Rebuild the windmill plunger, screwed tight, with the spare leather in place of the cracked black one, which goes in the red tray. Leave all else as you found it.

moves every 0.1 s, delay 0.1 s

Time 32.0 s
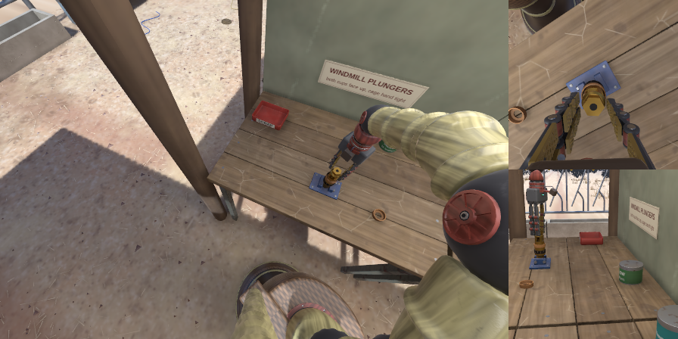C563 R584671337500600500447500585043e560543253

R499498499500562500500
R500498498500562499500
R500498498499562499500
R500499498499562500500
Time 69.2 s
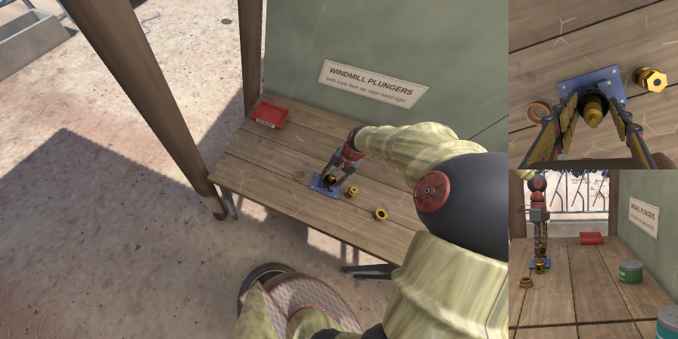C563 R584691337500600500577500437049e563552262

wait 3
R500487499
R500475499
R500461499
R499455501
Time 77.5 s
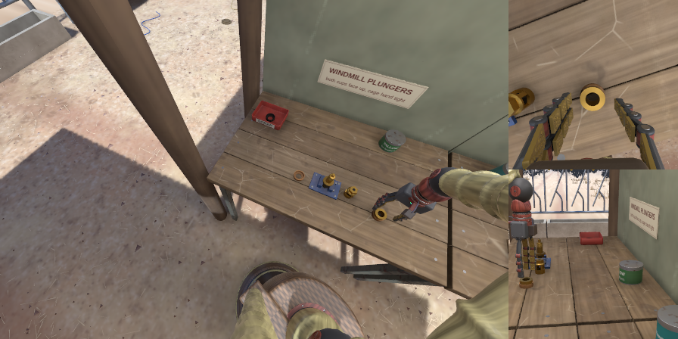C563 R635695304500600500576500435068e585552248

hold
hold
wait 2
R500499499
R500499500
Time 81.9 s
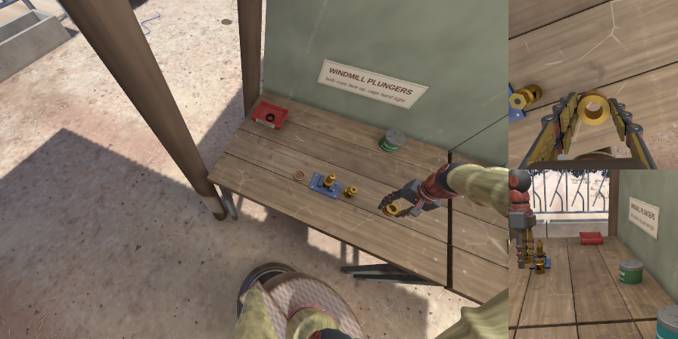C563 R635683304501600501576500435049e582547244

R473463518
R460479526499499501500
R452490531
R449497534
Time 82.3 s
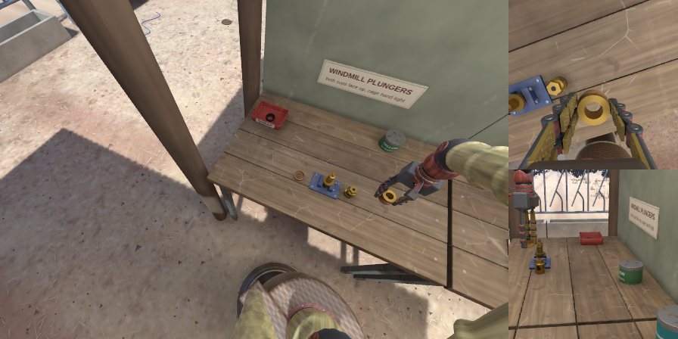C563 R620670314500600499577499436049e572542242

R448497534501499500500
R448497533
R448498533501499501500
R453498531
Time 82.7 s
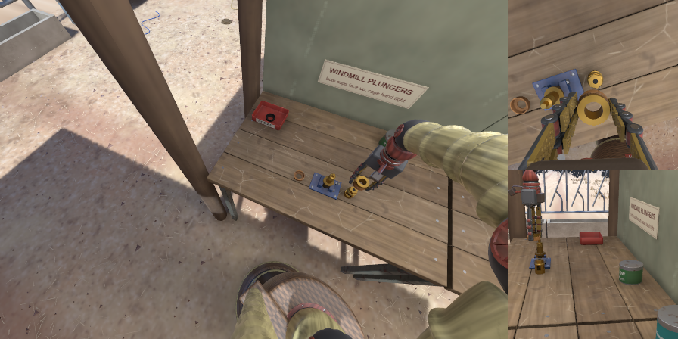C563 R599670328501600500577499436049e565542247

R459500527
R469506520
R478512513
R489516505
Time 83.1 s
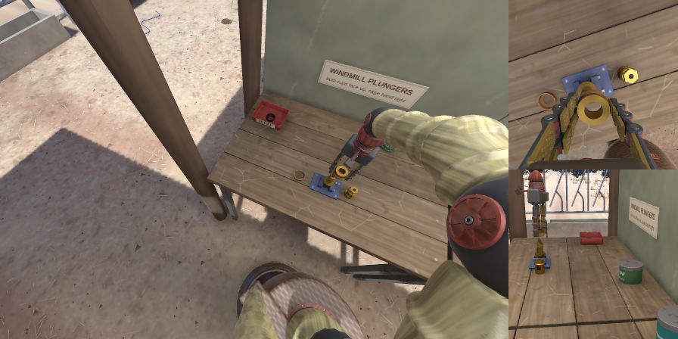C563 R586672336500600500577499437049e561544252

R496513501
R500507499
hold
R500498498
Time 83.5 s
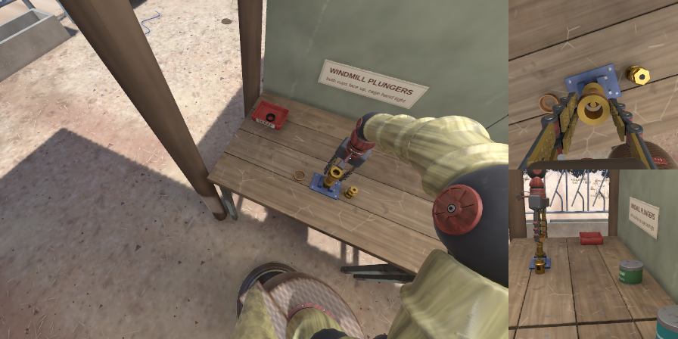C563 R584677337500600500577500437049e561546255

hold
hold
R500501499
R500504499
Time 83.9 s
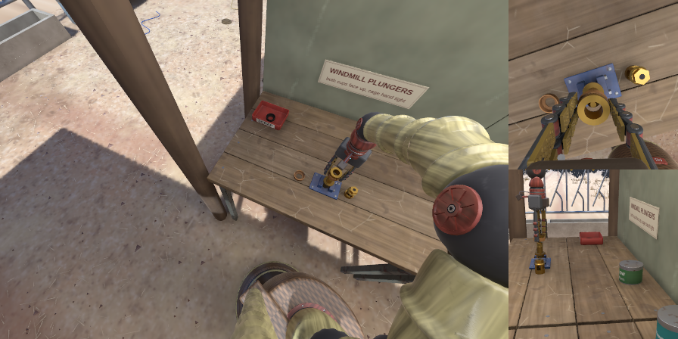C563 R584677337500600500577500437049e561546255

R500506498500499500500
R500505498
R500505498
R500505498
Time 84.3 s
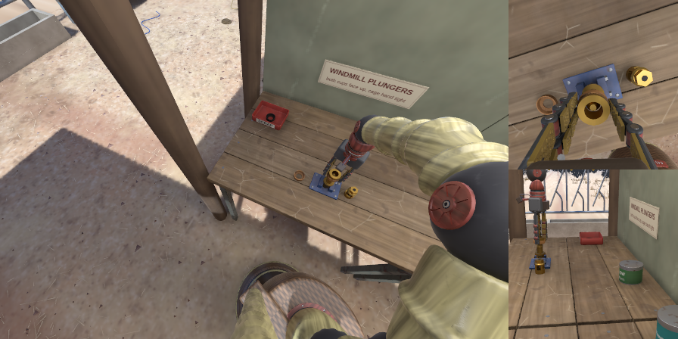C563 R584680337500600500578500437049e561547256

R499508498
R499512498
R500516498
R500516498
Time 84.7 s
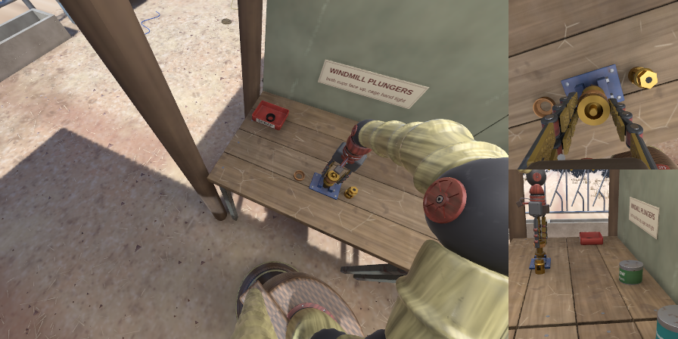C563 R584685337500600500578500437049e562549258

R500514498
R500510498
R499505498
hold
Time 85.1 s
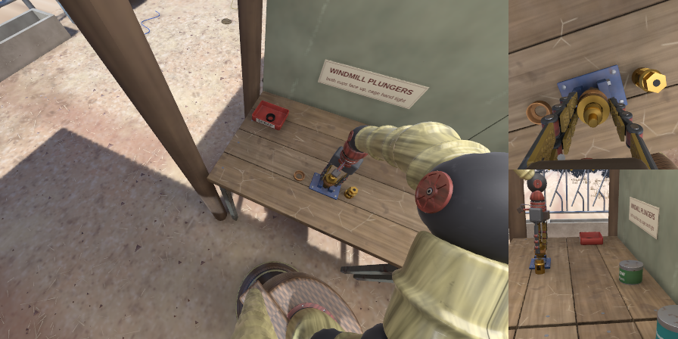C563 R584691337500600500578500437049e563551261

hold
R500499498500500500515
hold
hold
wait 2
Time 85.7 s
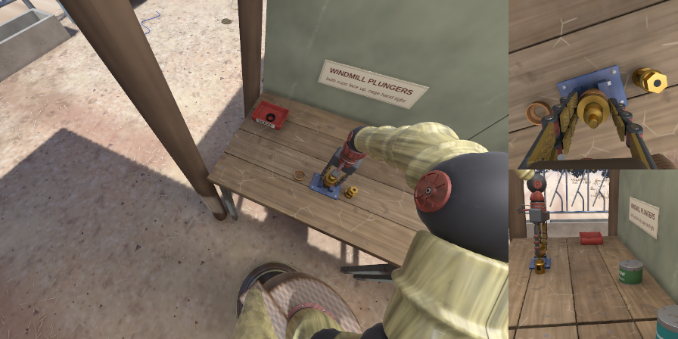C563 R584691337500600500578500437050e563552262

hold
hold
hold
R500492499
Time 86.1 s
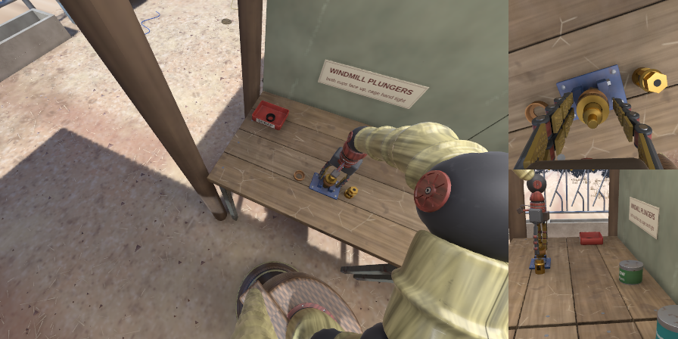C563 R584692337500600500578500437064e563552262

R500482499
R500470499
R499460498
R496459500500497500500
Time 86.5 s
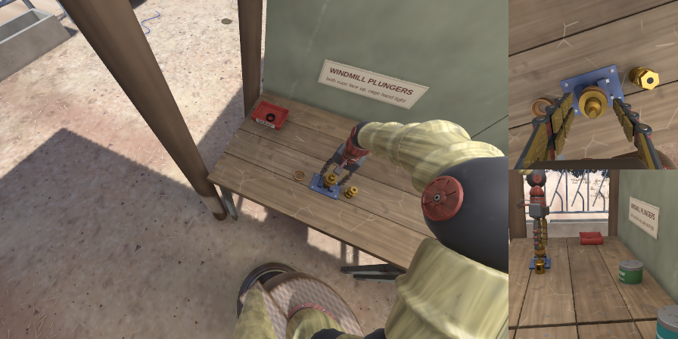C563 R584684337500600500578500437064e562549259

R491466503500491500500
R481479507500479500500
R468489513500466500500
R459496517500456500500
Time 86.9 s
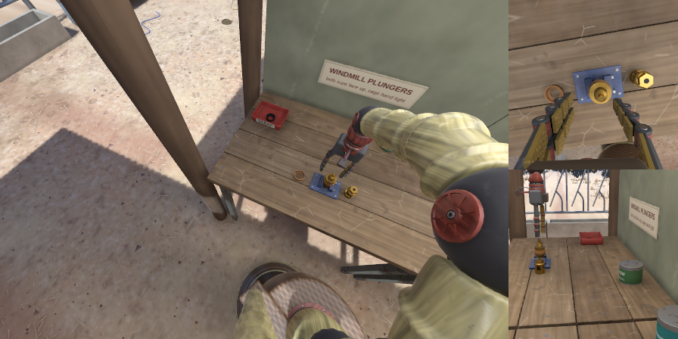C563 R579672340500600501589500454064e559545254

R456499518500451500500
R459506516500450501500
R463516514500451501500
R472530511500458501500
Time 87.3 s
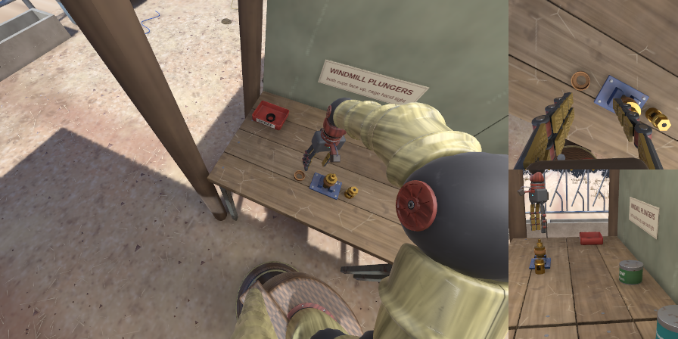C563 R562674346500600500598500520064e553546258

R483542506500469501500
R493545501501482501500
R498540499
R500530497501499500500
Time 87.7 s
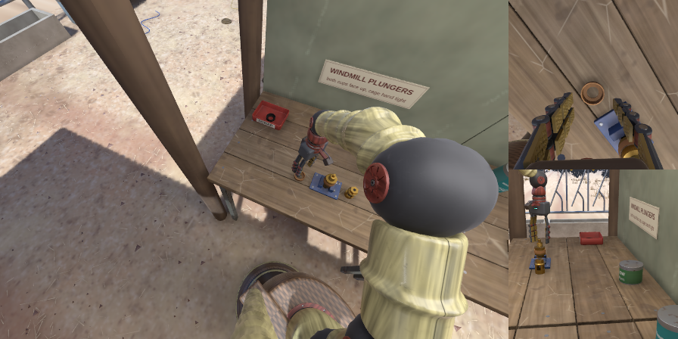C563 R556690349500600499583500556064e551553267

R501521498
R500512498
hold
hold
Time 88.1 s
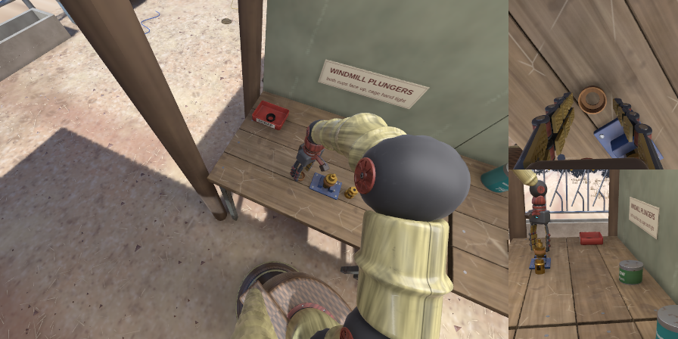C563 R555699349500600500583500556064e551558272

hold
hold
R500505498
R500512498
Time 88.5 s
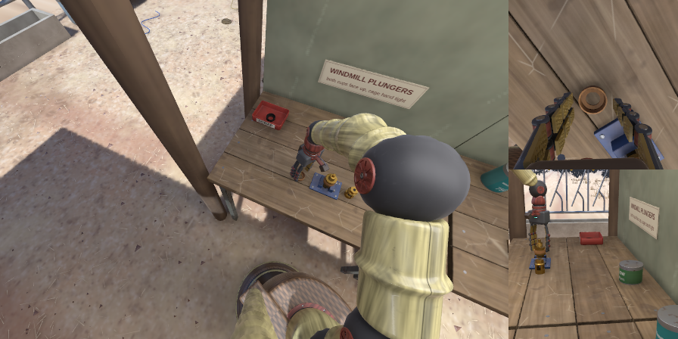C563 R555699349500600500583500556064e551558272

R500515498
R500511500
R500505499
R499501498
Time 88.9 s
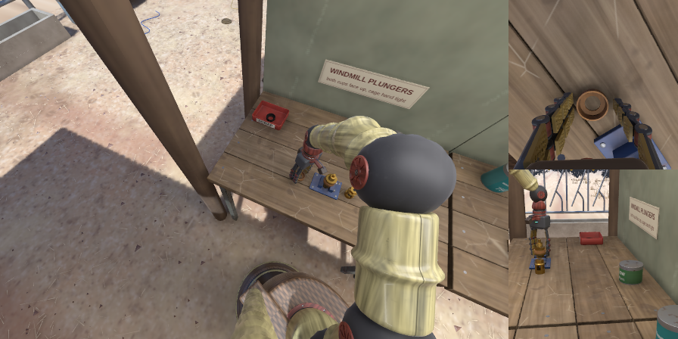C563 R556705349500600500583500556064e551561274

hold
R500498498501500500480
hold
R500498499500500500500
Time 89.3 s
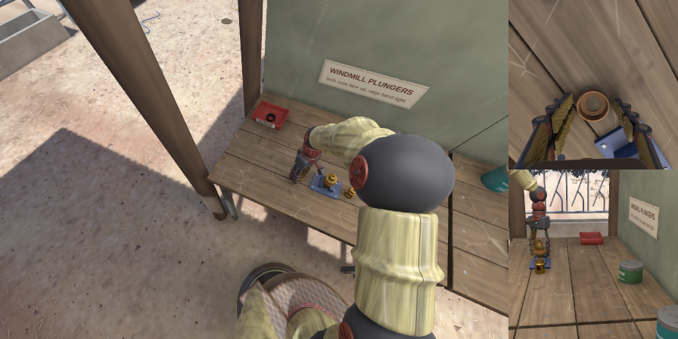C563 R555705349500600501583500556064e551561275

hold
hold
R500499498
hold
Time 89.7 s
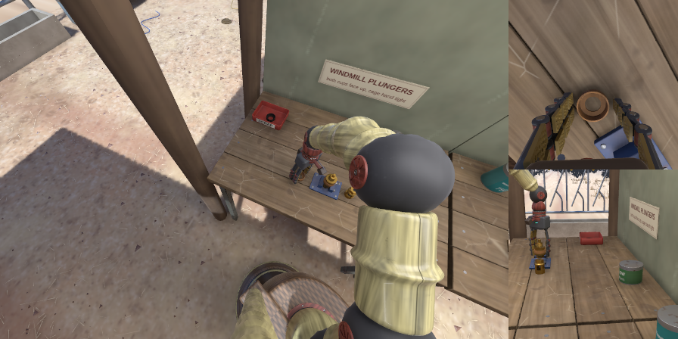C563 R555705349500600500583500556064e551561275

hold
hold
hold
hold
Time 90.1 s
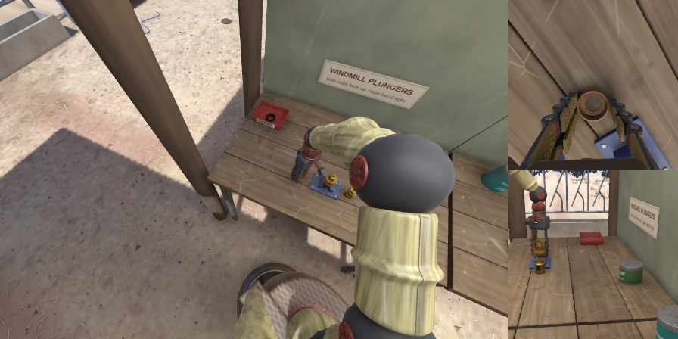C563 R555705349500600500583500556048e551561275

hold
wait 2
R500488499
R500475499
R500458499
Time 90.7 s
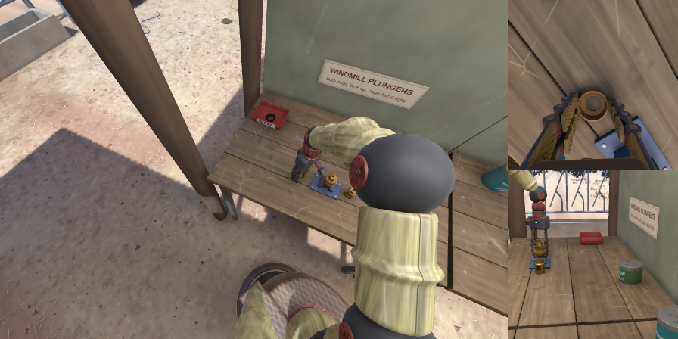C563 R555704349500600500583500556046e551561274

R500448498500501500500
R501442498500506500500
R505443497500514500500
R516451493500527500500
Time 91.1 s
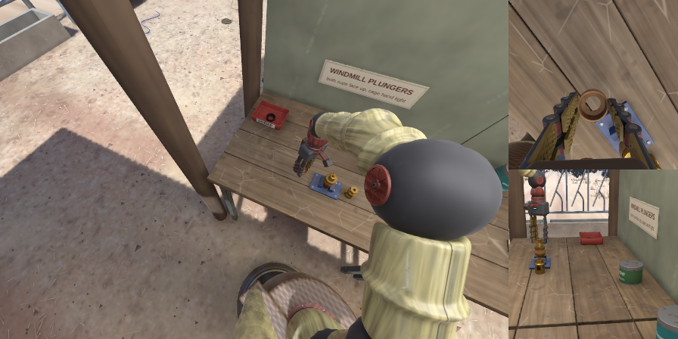C563 R556686349500600501585500553046e550552265

R527463488499539500500
R536479483499547500500
R541491481499550500500
R542497480500549500500
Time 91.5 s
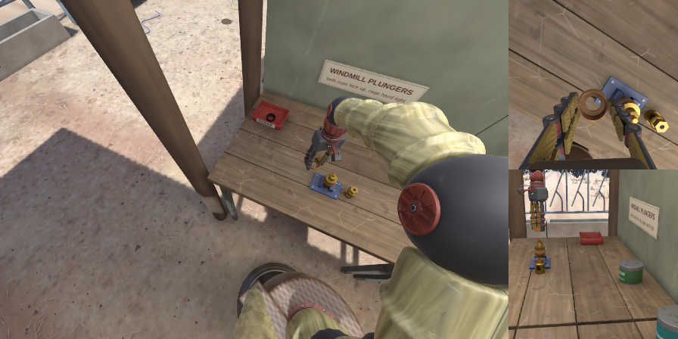C563 R565671345500600501600500507046e554545256

R540499481500545500500
R532506484500535499500
R523512489499525499500
R512516494499514499500
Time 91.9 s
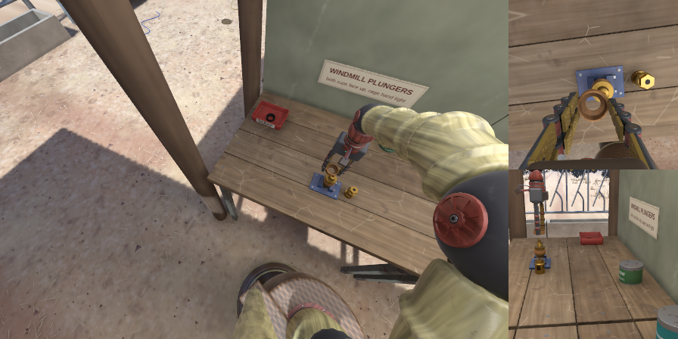C563 R581671339499600501585501448046e559544253

R504513497500506499500
R500507498
hold
R500498498500500500500
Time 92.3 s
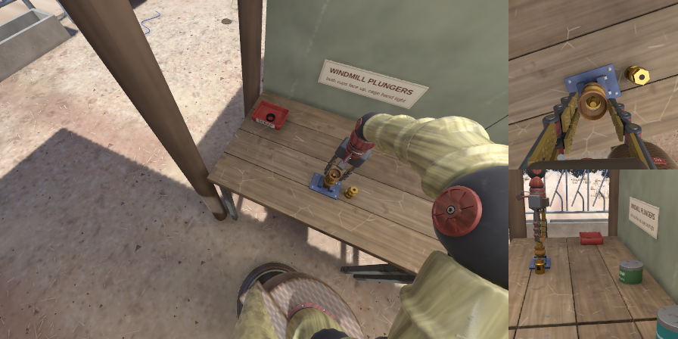C563 R584677337500600500578500437046e561546255

hold
R500499499
R500500499
R499503499
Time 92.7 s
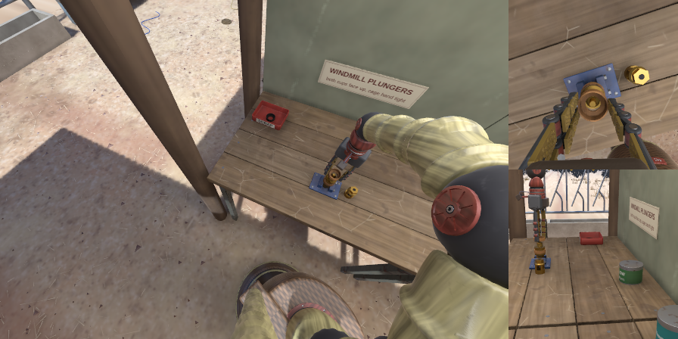C563 R584677337500600500578500437046e561546255

R500505498
R500506498
R500506498
R500506498
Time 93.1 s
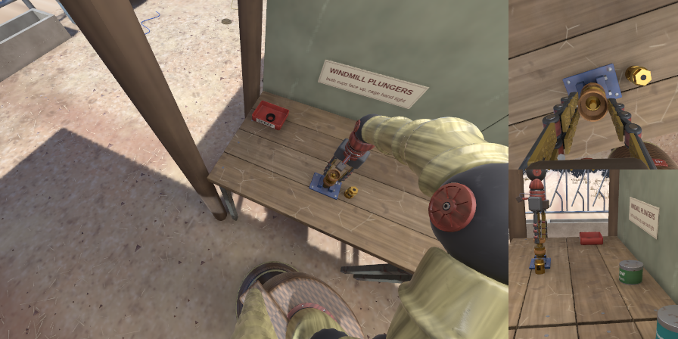C563 R584680337500600500578500437046e561547256

R500507498
R500509498
R500508499
hold
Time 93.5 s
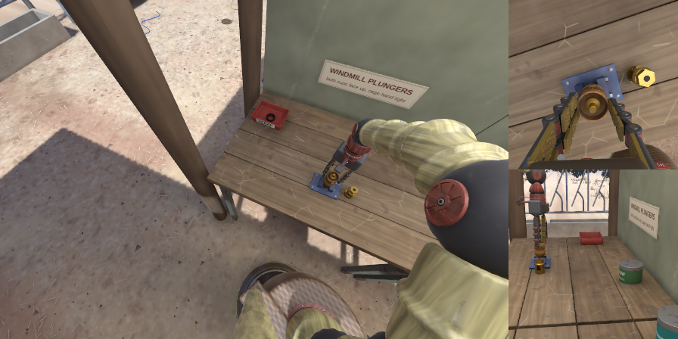C563 R584683337500600500578500437047e562548258

hold
R500499498
hold
R500499498500500500511
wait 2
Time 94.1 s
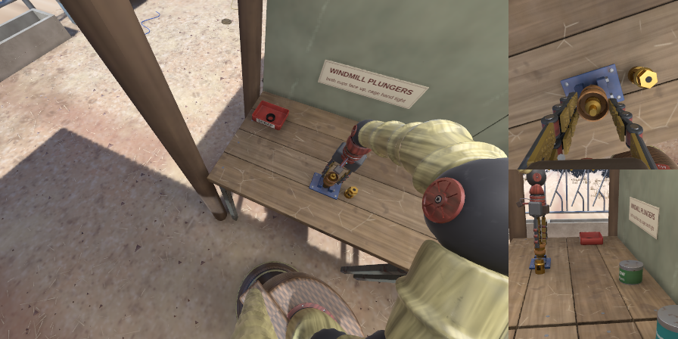C563 R584684337500600500578500437049e562549258

hold
hold
hold
R499496499
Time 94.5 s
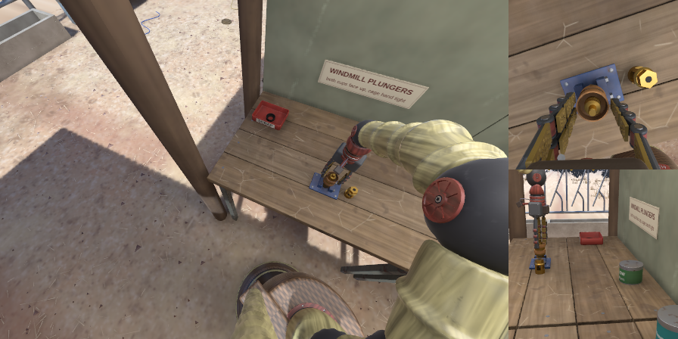C563 R584685337500600500578500437060e562549258

R499487499
R500476498500499500500
R504468497501494500500
R509468495500487500500
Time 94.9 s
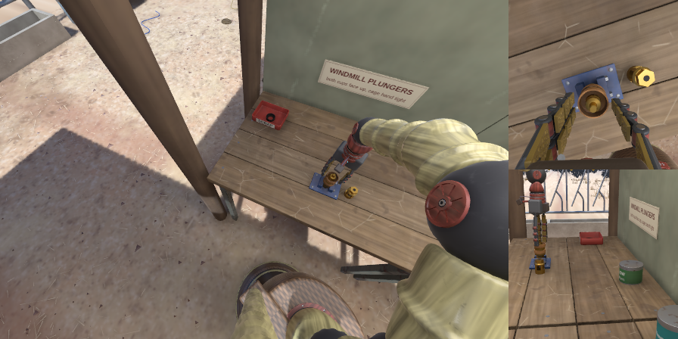C563 R584679337500600500578500438060e561546254

R521478490500474500500
R532489486500462500500
R539497483500453501500
R539501483500449500500
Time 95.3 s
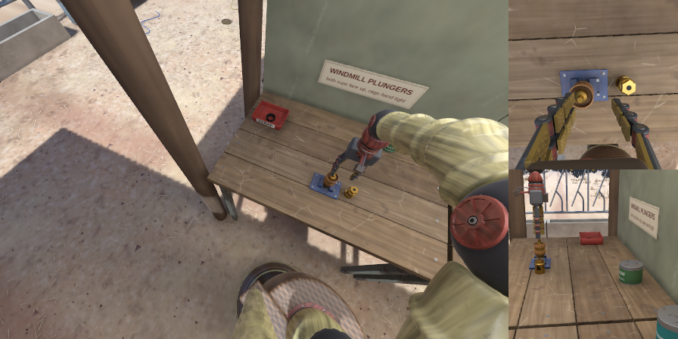C563 R592672334500600501594500466060e563544251

R536511484500448500500
R530521486500451499500
R519529490500462499500
R509531495501476499500
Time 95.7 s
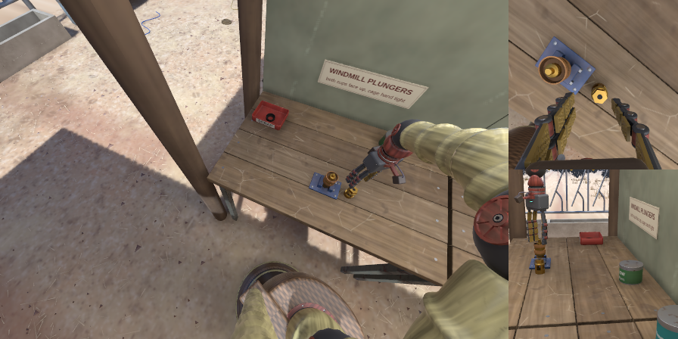C563 R606676329499600500594501535060e570546252

R502526497500489499500
R500517498500496499500
R499508498
hold
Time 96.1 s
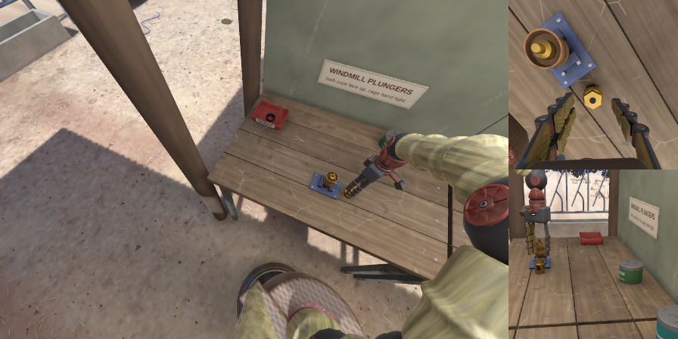C563 R609687327500600500583500555060e572550256

hold
hold
R500505499
R501511499501501500500
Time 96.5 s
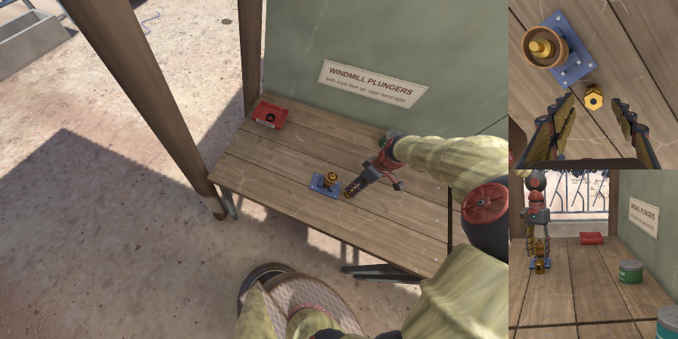C563 R609688327500600500583500555060e573551256

R500514498
R500510499
R499505498500500500500
R500501498
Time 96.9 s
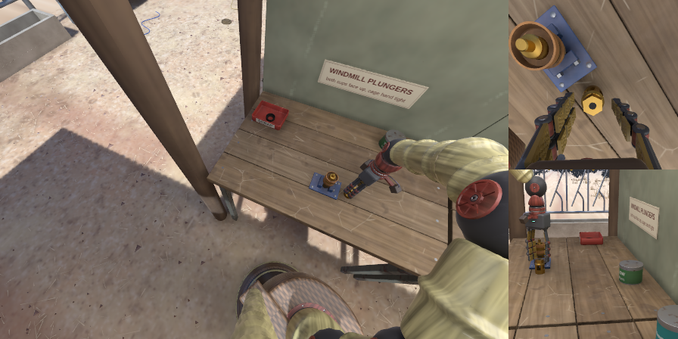C563 R609693327500600500584500555060e574553258

hold
R500498498500500500460
R500498499500500500460
R500498499500500500460
hold
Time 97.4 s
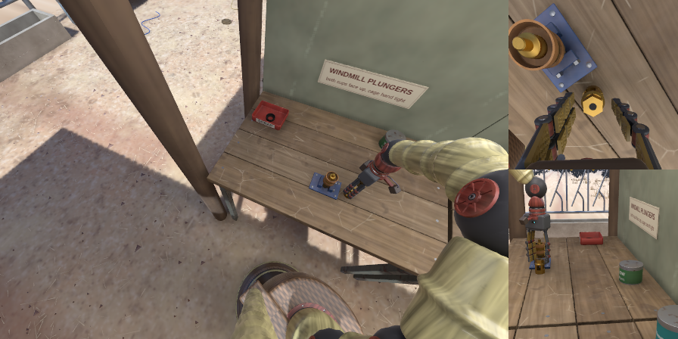C563 R609694327500600500584500555059e574553258

R500499498500500500460
R500498498500500500460
R499498498500500500460
R499498499500500500467
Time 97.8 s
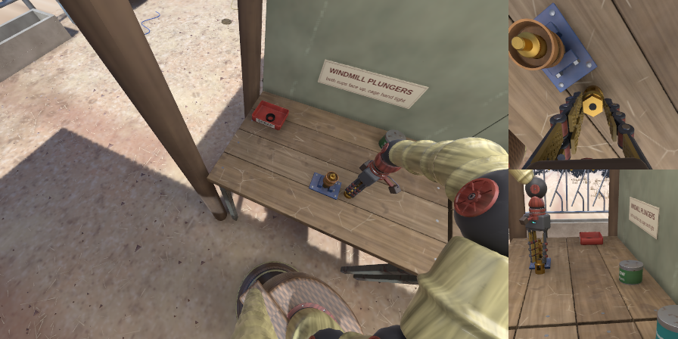C563 R609694327500600500584500555030e574553259

hold
hold
Re503498505
hold
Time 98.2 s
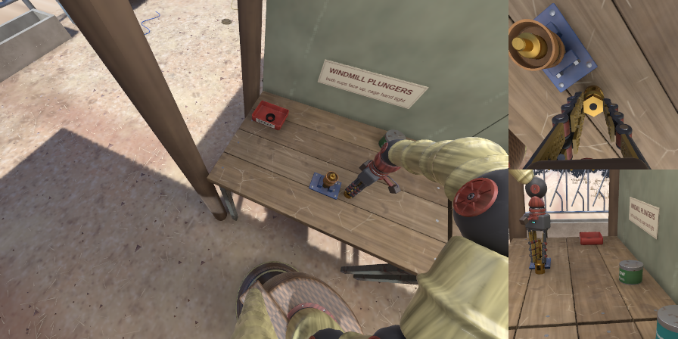C563 R609694327500600500584500555029e574553259

hold
hold
R500486499
R500472499
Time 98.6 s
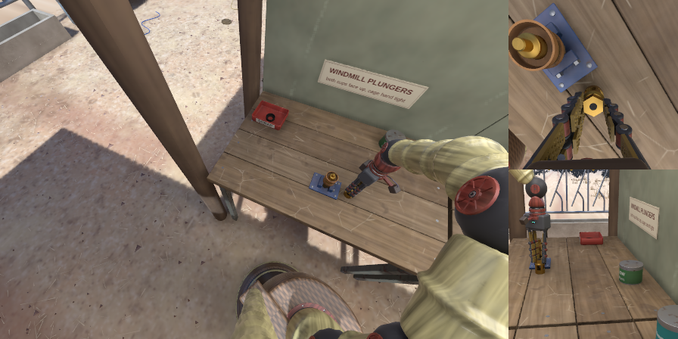C563 R609694327500600500584500555029e574553259

R501453499501500500500
R500443498501498500500
R499440499501488500500
R496446501500475500500
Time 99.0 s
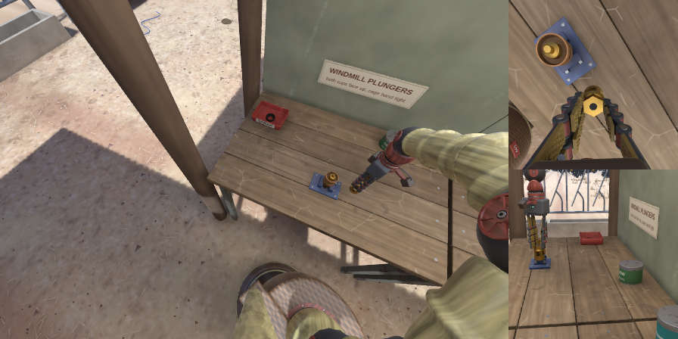C563 R609676327500600501582499557029e571546251

R490458504499460500500
R484469508500450500500
R479481509500446500500
R476486509501445500500
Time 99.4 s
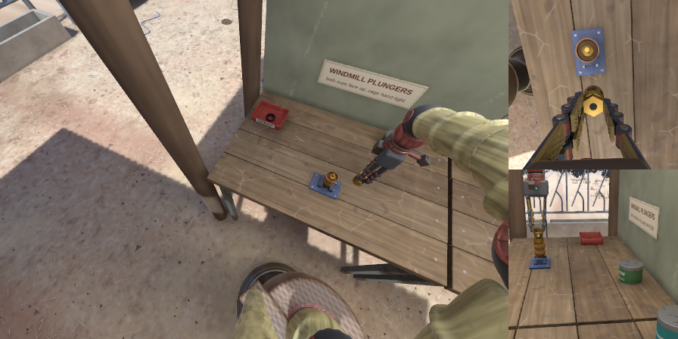C563 R604661329500600500538500593029e566541246

R475492509501445501500
R475495509500445501500
R474497510500445500500
R473499511501445500500
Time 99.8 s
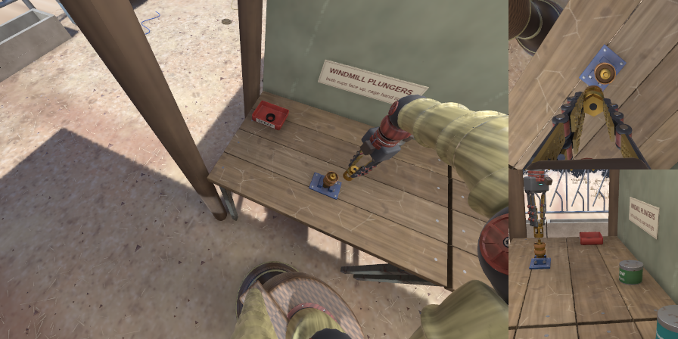C563 R593659334500600500454500589029e561540247

R475506509501450501500
R479514506501457501500
R488517503500473501500
R496515501
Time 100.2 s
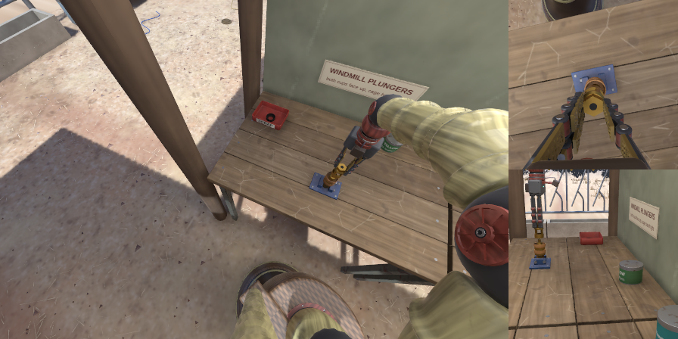C563 R585663337500600500413500550029e560541249

R500508498500498500500
R501502497501500500500
hold
hold
